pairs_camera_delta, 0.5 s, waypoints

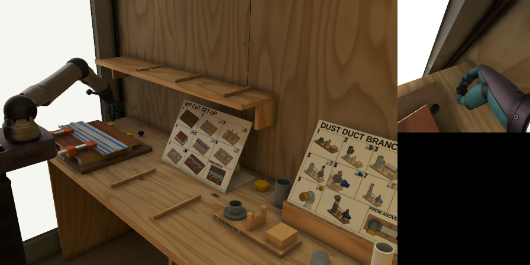R -488 -86 2272, 1 93 37, 29 -36 89, 23, tips 15 26 124, 24 65 125, 6 65 125, -10 43 56, -22 42 51. Base. Camera 811, -1 -93 -37

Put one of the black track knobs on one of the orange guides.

position x=+0 y=-90 z=-76 rotation rx=+0.0 ry=+1.0 rz=+0.4 grip=-14 thumb thumb_x=+1 thumb_y=+13 thumb_z=-3 index index_x=-1 index_y=-7 index_z=-2 middle middle_x=+0 middle_y=-6 middle_z=-2 ring ring_x=+0 ring_y=+0 ring_z=+0 little little_x=+1 little_y=-1 little_z=+1
